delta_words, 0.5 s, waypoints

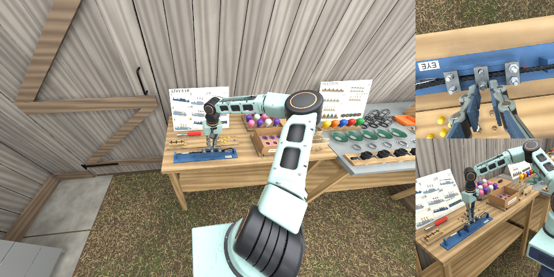R 23 644 551, 0 100 0, -97 0 -23, 18. Base. Camera 725, 0 73 69, 100 0 0

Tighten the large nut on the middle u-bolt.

R left 5 near 4 ccw 50 tipright 1
